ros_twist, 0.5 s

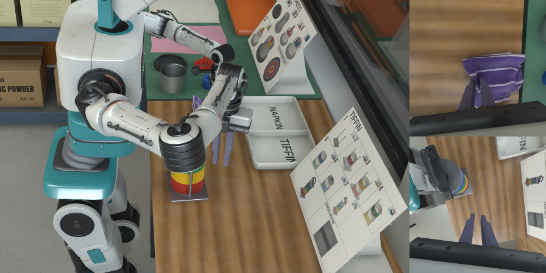R 360 -200 217, 0 0 -100, 95 -30 0, 18. L 393 274 14, -1 5 -100, -15 99 5, 15. Base. Camera 187 -1411 1222, 8 79 -61, 100 -5 7

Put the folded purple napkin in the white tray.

right_twist: {linear: {x: 0.000, y: 0.000, z: 0.000}, angular: {x: 0.00, y: 0.00, z: 0.00}}
right_gripper: {position: 0.018}
left_twist: {linear: {x: -0.004, y: 0.027, z: 0.000}, angular: {x: -0.01, y: 0.00, z: 0.00}}
left_gripper: {position: 0.013}
cmd_vel: {linear: {x: 0.000, y: 0.000}, angular: {z: 0.000}}
